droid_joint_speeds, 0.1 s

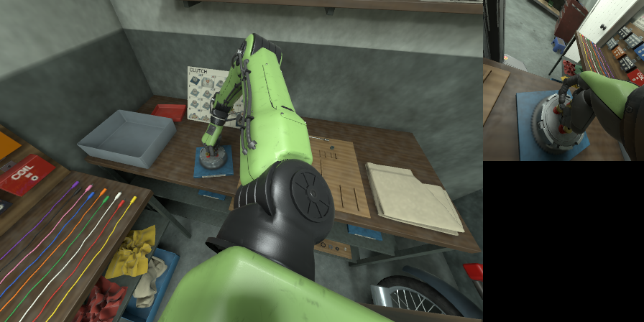R joints -62 116 74 55 46, 392 -473 96, 1 -4 -100, 20 98 -3, 0, tips 10 38 106, 26 54 108, 6 44 70, -10 41 62. Torso joints 765. Base. Head -66 52. Camera 80 -69 663, 25 -56 -79, -91 -41 0

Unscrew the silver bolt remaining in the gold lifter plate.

[0.00, 0.00, 0.00, 0.00, 0.00, 1.00, 0.027, -0.011, 0.001, -0.016, 0.013, -0.001, 0.000, 0.000, 0.000, 0.000, 0.000, 0.000, 0.000, 0.000, 0.000, 0.00, 0.00, 0.00]
